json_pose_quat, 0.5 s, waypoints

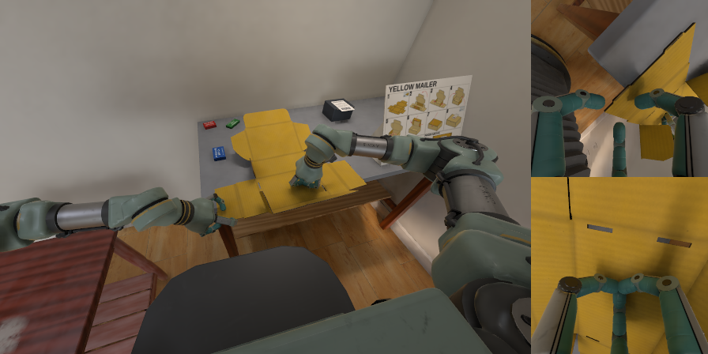R 498 -248 2, 25 1 -97, -93 29 -24, 0, tips 0 -9 132, 7 2 130, -6 3 131. L 414 40 1, 25 -54 -80, 95 -1 31, 44, tips 0 31 133, 26 -15 133, -26 -15 133. Base. Camera 101 -17 504, 67 -15 -73, -22 -97 0
{"right": {"position": [0.498, -0.248, 0.002], "rotation": [0.105, -0.589, 0.798, -0.072], "gripper": 0.000, "thumb": [0.000, -0.009, 0.132], "index": [0.007, 0.002, 0.130], "middle": [-0.006, 0.003, 0.131]}, "left": {"position": [0.414, 0.040, 0.001], "rotation": [0.303, 0.703, 0.636, -0.093], "gripper": 0.044, "thumb": [0.000, 0.031, 0.133], "index": [0.026, -0.015, 0.133], "middle": [-0.026, -0.015, 0.133]}, "base": [0.000, 0.000, 0.000]}

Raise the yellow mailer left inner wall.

{"right": {"position": [0.497, -0.249, -0.007], "rotation": [0.105, -0.590, 0.798, -0.070], "thumb": [0.000, -0.007, 0.132], "index": [0.006, 0.004, 0.131], "middle": [-0.003, 0.004, 0.131]}, "left": {"position": [0.429, 0.016, 0.061], "rotation": [0.300, 0.702, 0.640, -0.092], "thumb": [0.000, 0.030, 0.133], "index": [0.025, -0.016, 0.133], "middle": [-0.026, -0.015, 0.132]}}
